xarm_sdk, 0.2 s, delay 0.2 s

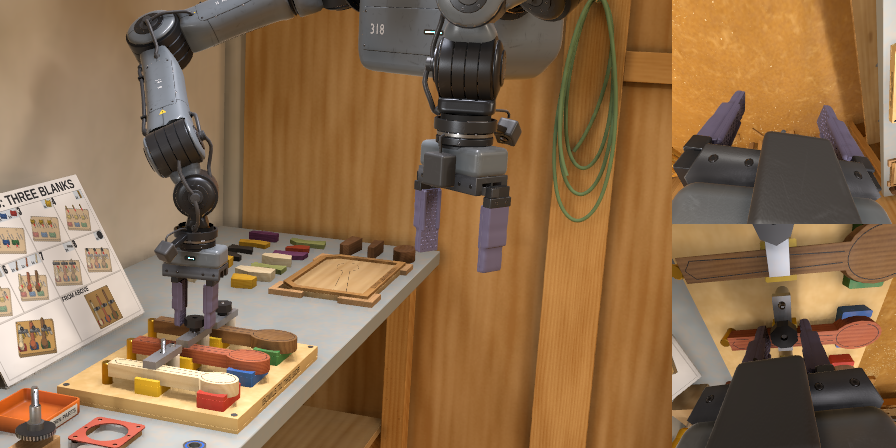R 353 -183 958, 0 0 -100, -66 75 0, 40. L 317 378 1194, 0 0 -100, 0 -100 0, 94. Base. Camera 1069 1159 1456, -58 -78 -22, -81 59 4
right.set_servo_cartesian([353.1, -182.9, 957.7, -179.9, 0.0, -138.6])
right.set_gripper_position(359)
left.set_servo_cartesian([317.0, 377.9, 1193.8, -180.0, 0.0, 0.0])
left.set_gripper_position(850)
base.move(0.0, 0.0, 0.0)

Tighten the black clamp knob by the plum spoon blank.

right.set_servo_cartesian([353.5, -182.9, 958.2, -179.8, 0.0, -89.9])
left.set_servo_cartesian([317.1, 378.0, 1193.9, -180.0, 0.0, 0.0])
